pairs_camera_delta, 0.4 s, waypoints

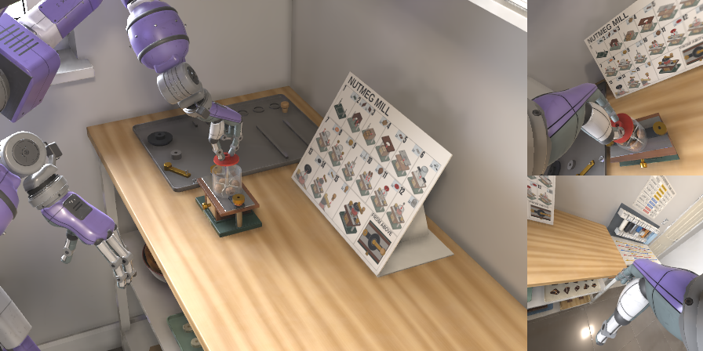R -272 147 1367, 0 85 53, 94 19 -30, 96, tips 15 -12 123, 21 106 124, 4 106 125, -13 107 122. L -83 -51 1859, 0 86 52, -78 33 -54, 5, tips 17 -33 124, 16 -60 125, 6 -45 63, -10 -43 56. Base. Camera 1120, 0 -84 -54

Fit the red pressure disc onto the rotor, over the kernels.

R: position x=+0 y=+0 z=+0 | L: position x=+0 y=+5 z=+3 grip=-5 thumb thumb_x=+1 thumb_y=-7 thumb_z=-2 index index_x=+1 index_y=+7 index_z=-2 middle middle_x=+0 middle_y=+0 middle_z=+0 ring ring_x=+0 ring_y=+0 ring_z=+0 | base forward=+0 left=+0 turn_left=+0.0
